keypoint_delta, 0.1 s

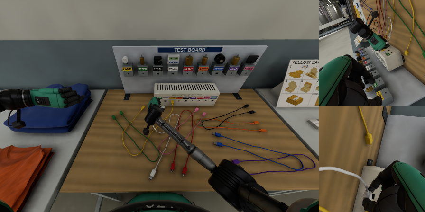R 12 511 468, 60 60 53, -70 8 71, 4, tips 16 33 124, 16 60 125, 7 45 64, -10 42 58, -22 41 52. L -361 334 381, 29 37 88, -94 -7 34, 15, tips 15 -26 124, 15 -68 125, 7 -44 74, -10 -40 66, -21 -39 59. Base. Head 0 43. Camera 569, 0 73 69, 100 0 0

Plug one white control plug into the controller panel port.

R500499499497501503503500497t502520493i503480492m500500500r500501499l500500500 L500500500496500501504500498t500500500i500500500m500500500r500501499l500500500 B500500500
